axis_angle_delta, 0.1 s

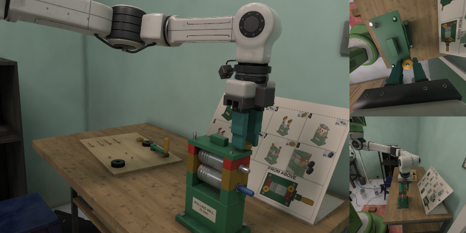R 120 -550 218, 0 0 -100, 26 -97 0, 29. Base. Camera -355 -210 393, 91 -35 -23, -35 -94 4

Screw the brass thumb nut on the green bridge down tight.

position: 0.1 -0.1 0.1; rotation: 0.00 0.00 -1.00 14.6; gripper: 0.0
base: 0.0 0.0 0.0
